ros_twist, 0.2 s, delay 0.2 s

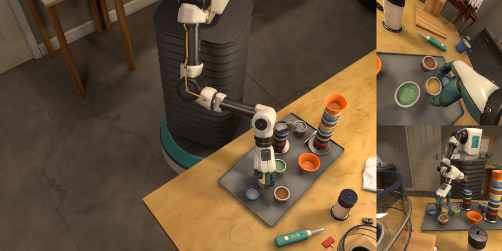R 431 -518 807, 0 0 -100, 45 -89 0, 67, tips 15 6 124, 23 88 125, 6 88 125, -10 40 66, -21 39 60. Base. Camera 524 -1347 2257, -25 52 -82, 92 39 -3

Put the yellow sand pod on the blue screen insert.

twist: {linear: {x: 0.001, y: 0.003, z: -0.036}, angular: {x: 0.00, y: 0.00, z: 0.00}}
gripper: {position: 0.067}
thumb: {thumb_x: 0.000, thumb_y: 0.000, thumb_z: 0.000}
index: {index_x: 0.000, index_y: 0.000, index_z: 0.000}
middle: {middle_x: 0.000, middle_y: 0.000, middle_z: 0.000}
ring: {ring_x: 0.000, ring_y: 0.000, ring_z: 0.000}
little: {little_x: 0.000, little_y: 0.000, little_z: 0.000}
cmd_vel: {linear: {x: 0.000, y: 0.000}, angular: {z: 0.00}}
